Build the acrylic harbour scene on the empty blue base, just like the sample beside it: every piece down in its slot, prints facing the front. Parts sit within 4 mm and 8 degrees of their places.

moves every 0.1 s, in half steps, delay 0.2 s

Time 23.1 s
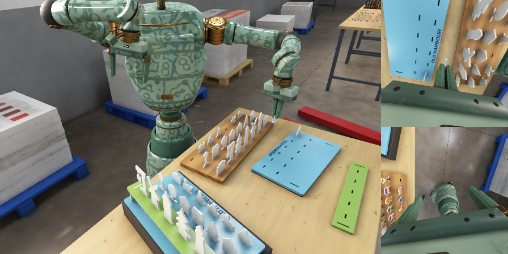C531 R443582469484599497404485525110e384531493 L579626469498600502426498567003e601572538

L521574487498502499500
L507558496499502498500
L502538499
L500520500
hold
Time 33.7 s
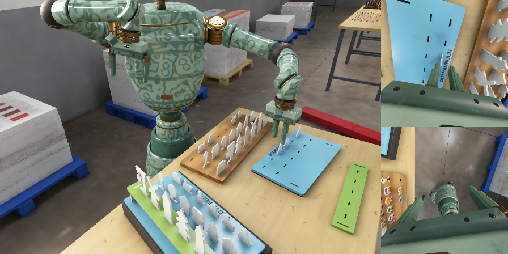C531 R443582469484599497404485525110e384531493 L575636454499600500427500569022e592580525

L395466506502494501500
L387480507501496502500
L387488507501496502500
L387496507501494502500
L387502507500494500500
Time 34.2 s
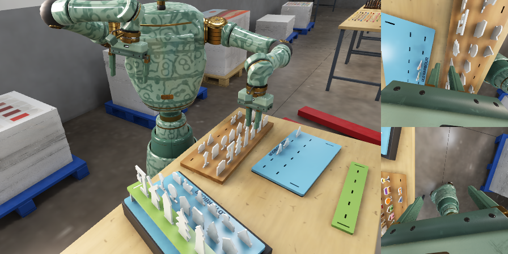C531 R443582469484599497404485525110e384531493 L549626456500600500424500565022e589576518

L388510508500494500500
L390520508501494502500
L395534506501496502500
L408546507501496502500
L435556505
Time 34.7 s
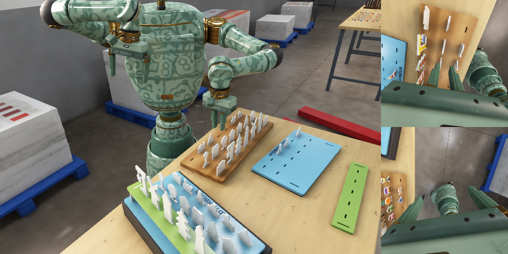C531 R443582469484599497404485525110e384531493 L518629457499600501421499561022e576577505

L461560503
L482550503
L494532502
L500514500
hold
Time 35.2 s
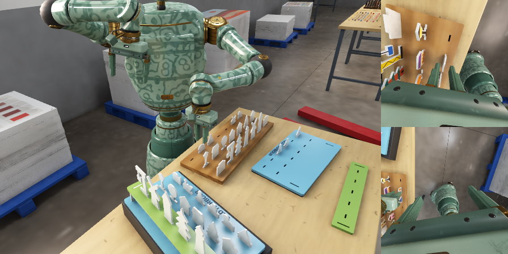C531 R443582469484599497404485525110e384531493 L505642458499600501420498560022e565585500

L502500501500498500500
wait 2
L500498500
hold
L500512500
L501530502499500498500
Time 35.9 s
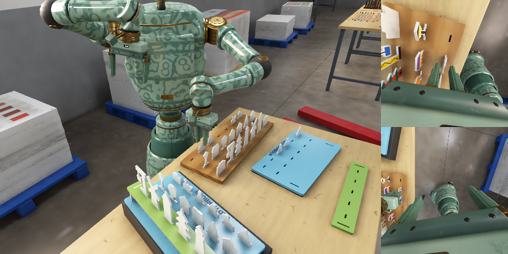C531 R443582469484599497404485525110e384531493 L506644458499600501419498559022e565586501

L499530502
L498516501
L500506500
hold
hold
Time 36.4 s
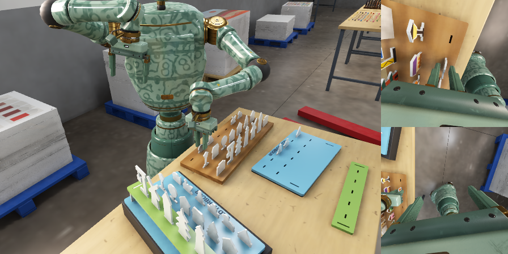C531 R443582469484599497404485525110e384531493 L506649458499600501419499559022e564589501

L500498500500500500478
hold
hold
hold
hold
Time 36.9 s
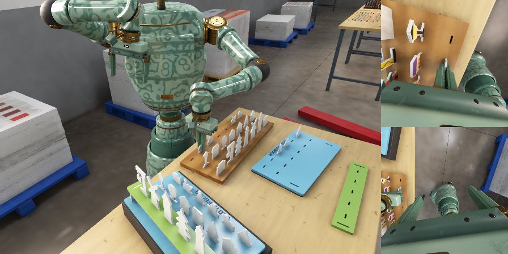C531 R443582469484599497404485525110e384531493 L506649458499600501419499559003e564589501

L499486502
L501470502
L502450499
L508432498500502500500
L522418491500504500500
L541412484
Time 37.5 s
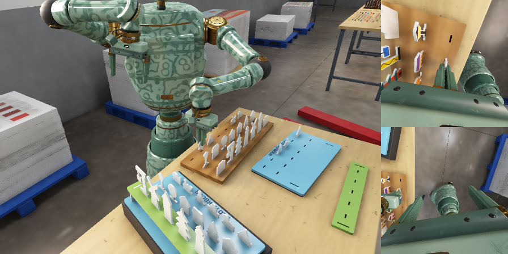C531 R443582469484599497404485525110e384531493 L506643458499600501419499559003e565585500

L562422475502504499500
L580440468500506500500
L591462462500506500500
L596478459500506500500
L600492458
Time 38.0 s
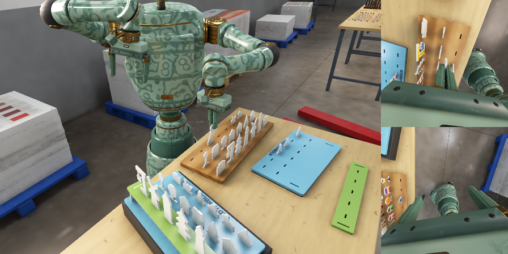C531 R443582469484599497404485525110e384531493 L519623453499600500422499562003e572573502

L600504458499504498500
L597520461499506498500e507520510
L593536462498506499500
L580556468498506499500
L563576473
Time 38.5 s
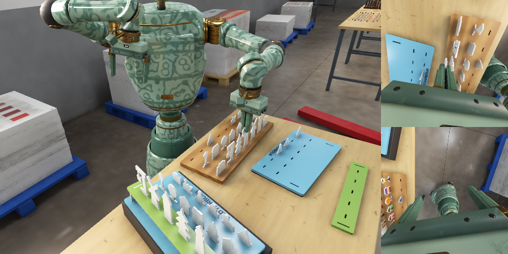C531 R443582469484599497404485525110e384531493 L545622441499600501425498566003e577574506

L542582481499504498500
L524578489
L509562495498502499500
L502544499
L498524501
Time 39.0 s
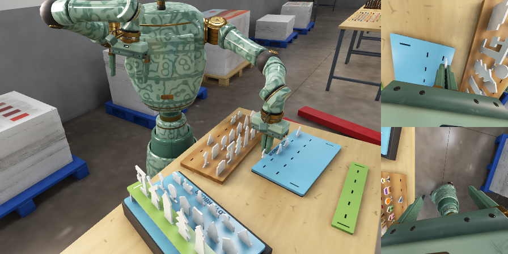C531 R443582469484599497404485525110e384531493 L560641434499600502428498569003e573583505

L499510502
hold
hold
hold
L498500501
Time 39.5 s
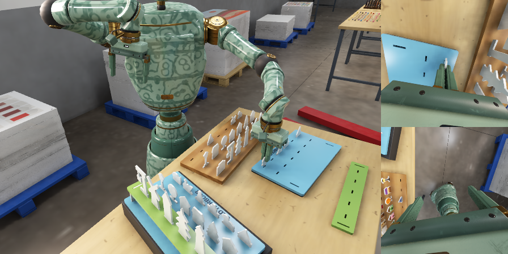C531 R443582469484599497404485525110e384531493 L561647434499600501428499569003e573586506

L498504501499500498500
L500508500
L500510500
L500510500
L500510500
L501508502
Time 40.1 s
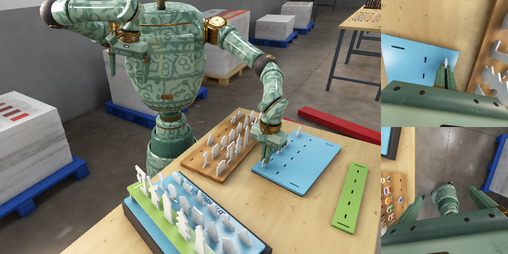C531 R443582469484599497404485525110e384531493 L561649434500600501428500569003e572586505

L501504502
hold
hold
L500500500500500500519
hold
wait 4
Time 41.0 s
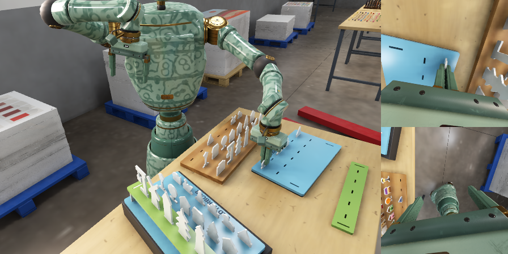C531 R443582469484599497404485525110e384531493 L561651434500600501428499569003e571587505

hold
hold
L501492502
L501476502
L499456504
L497438511500498500500
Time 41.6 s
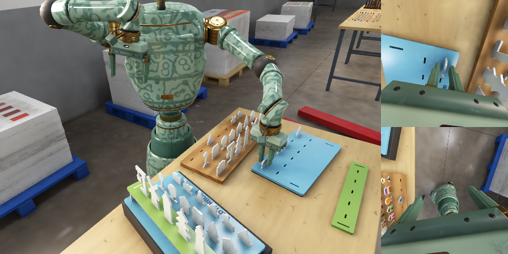C531 R443582469484599497404485525110e384531493 L561650434500600500428500569022e572587505

L496426528
L496424556501496502500
L495434581501494502500
L494452598502494501500
L492472607502494501500
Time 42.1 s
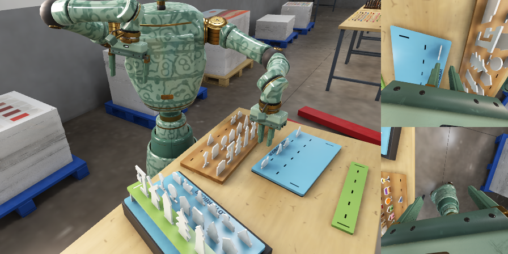C531 R443582469484599497404485525110e384531493 L560632443500600499426500568022e581581510

L492486613502494501500
L491494616502494501500
L490500614502492501500
L492508613504492501500
L492514613505494503500
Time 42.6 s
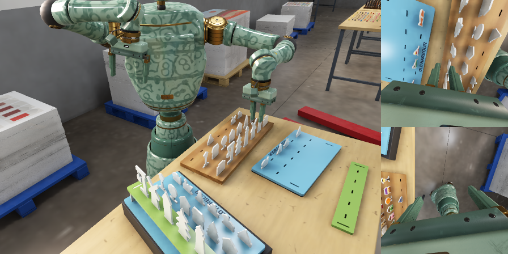C531 R443582469484599497404485525110e384531493 L558626472500600499423501563022e597575531

L492522607503496503500
L493532588502496501500
L496536562
L497536532
L500528513
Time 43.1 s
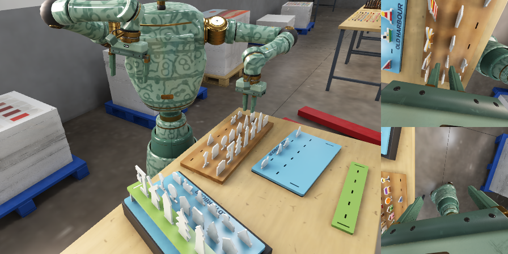C531 R443582470484599497404485525110e384531493 L556632498500600500420500559022e604570551

hold
hold
L500500500
hold
L498510501
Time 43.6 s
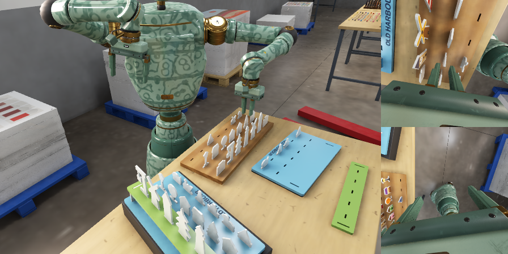C531 R443582469484599497404485525110e384531493 L556637501499600501420499559022e605570553

L498532501
L499544502
L501530502
L500510500
hold
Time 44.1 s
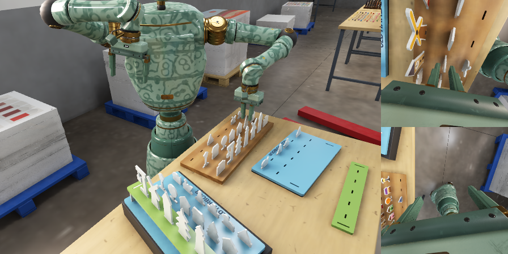C531 R443582469484599497404485525110e384531493 L556644501499600501420498559022e604572552

hold
L499500502500500500478
hold
hold
L500498500
L500492500
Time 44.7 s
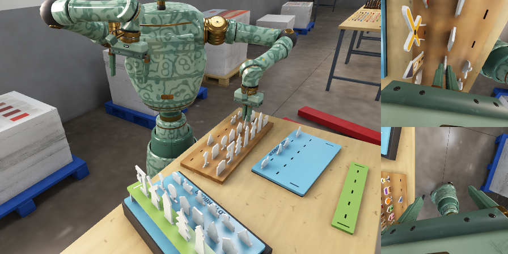C531 R443582469484599497404485525110e384531493 L556644501499600501420499559004e604572552

L500478500
L500460500
L502440499
L505424496
L516410491500502500500
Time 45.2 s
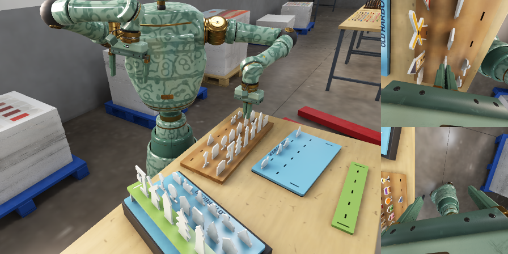C531 R443582469484599497404485525110e384531493 L556640501499600501420499559003e605571553

L530410481500504500500
L549422467500504500500
L564444456500504500500
L578470445500506500500
L585490441
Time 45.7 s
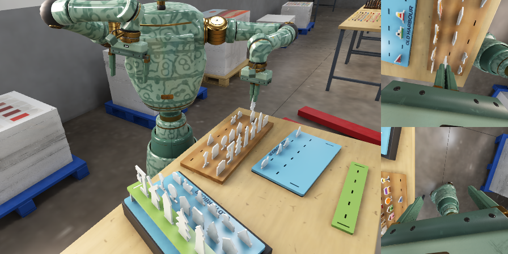C531 R443582469484599497404485525110e384531493 L562618496499600500421499561003e605565555

L587498441499504498500
L587504441499506498500
L585510441499506498500
L583522442499504496500e490510459
L580536445497504497500e488514460
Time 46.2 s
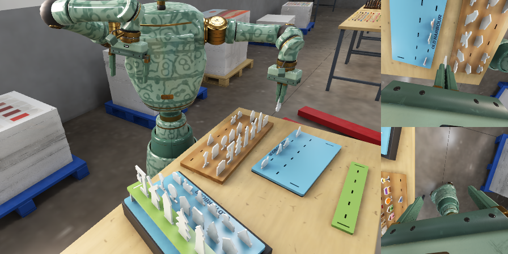C531 R443582469484599497404485525110e384531493 L585614481498600501424498565003e604567550

L572552449497504497500
L559574461497504497500
L542584473499504498500
L524580482499504498500
L512566492
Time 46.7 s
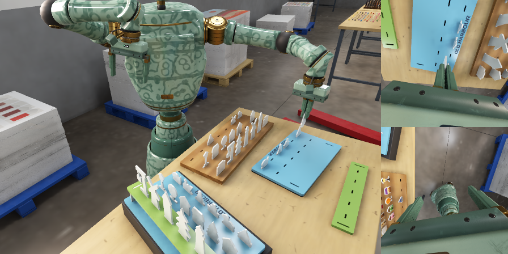C531 R443582469484599497404485525110e384531493 L604626467498600501427498568003e601572539

L504548499
L502530501
L500514500
hold
L498500501
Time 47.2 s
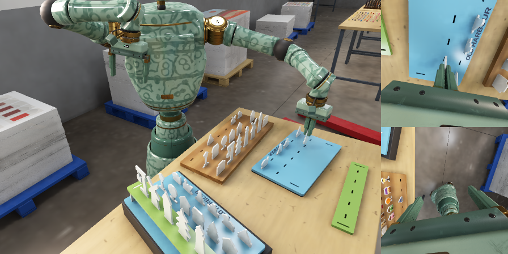C531 R443582469484599497404485525110e384531493 L608642464499600501428499569003e598579535

hold
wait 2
L500502500
L500504500
L498506501
L499508502499500498500
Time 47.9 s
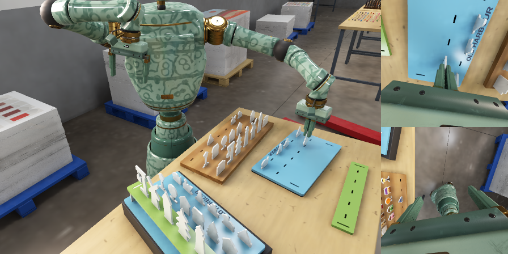C531 R443582469484599497404485525110e384531493 L608643464499600501428499569003e598579535

L501510502
L500510500
L498510501
hold
hold
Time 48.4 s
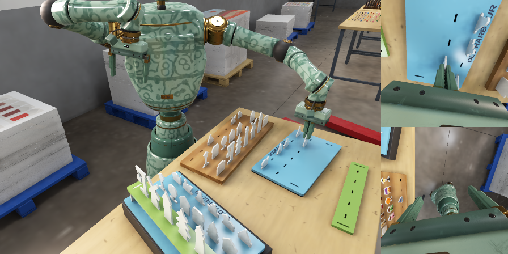C531 R443582469484599497404485525110e384531493 L607646464500600501428499569003e598580535

hold
L500500500500500500519
hold
hold
hold
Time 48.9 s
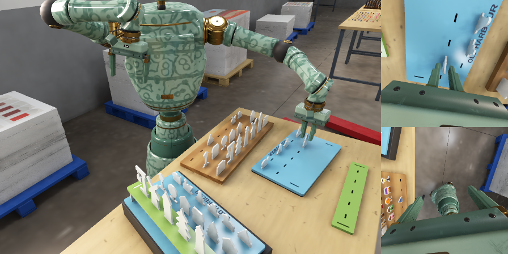C531 R443582469484599497404485525110e384531493 L607646464500600500428500569022e598580535

L501490502
L501474502
L494456500
L480438497
L463430494501498502500
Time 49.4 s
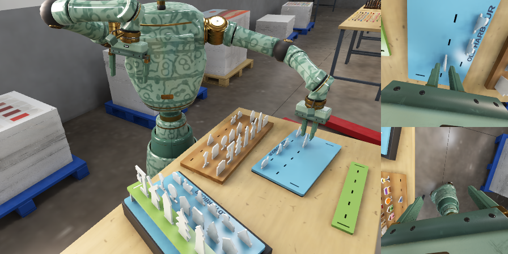C531 R443582469484599497404485525110e384531493 L607643464500600500428500569022e598579535

L434432490
L410444485500496500500
L397460483502496499500
L390472483502496501500
L388482481501494502500
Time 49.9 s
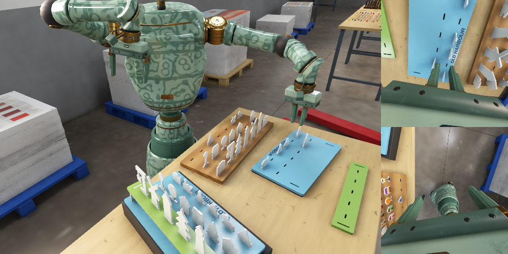C531 R443582469484599497404485525110e384531493 L591626461500600500426500568022e599574534

L388490481
L388494481501496502500
L388498481501494502500
L388502481500494500500
L389506483500496500500
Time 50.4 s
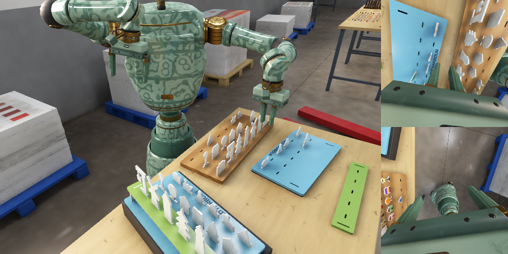C531 R443582469484599497404485525110e384531493 L562623456500600501423499564022e593575523

L388510481501496502500
L390518483501496502500
L394528481498496501500
L407540484498496501500
L430550490
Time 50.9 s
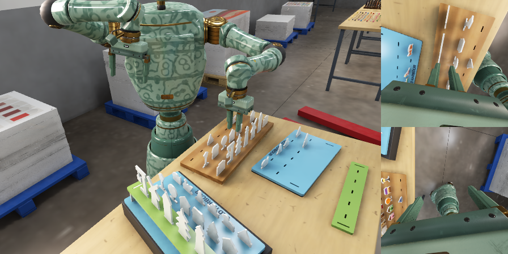C531 R443582469484599497404485525110e384531493 L532626451500600501420499561022e579576508

L457550494
L483544499
L496530501
hold
L500502500
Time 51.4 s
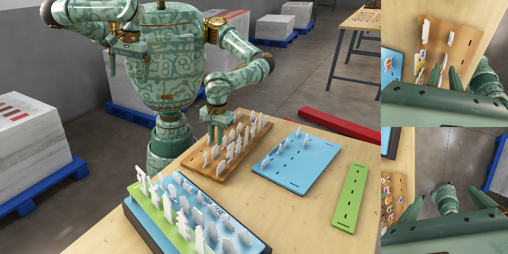C531 R443582469484599497404485525110e384531493 L518638449499600501419499559022e568583502

hold
hold
L501524502
L501544502
L500536500
L500516500500498500500
